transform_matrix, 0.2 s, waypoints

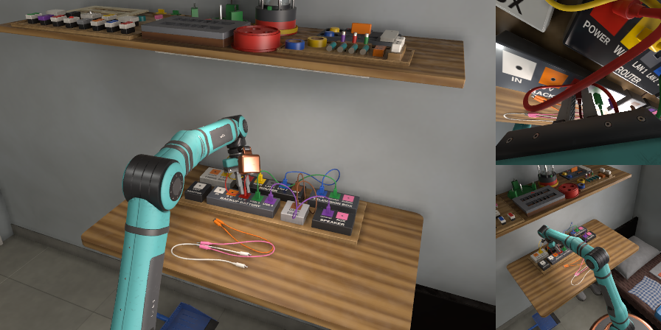R 777 166 66, -20 -37 -91, 87 -49 0, 13. Base. Camera -248 -594 864, 71 52 -48, 59 -81 1
matrix: 0.447 0.871 -0.205 0.777 0.790 -0.492 -0.366 0.166 -0.420 0.002 -0.908 0.066; gripper: 0.013
base: 0.000 0.000 0.000

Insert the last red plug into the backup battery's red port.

matrix: 0.447 0.871 -0.207 0.777 0.789 -0.492 -0.367 0.167 -0.422 0.001 -0.907 0.067; gripper: 0.025
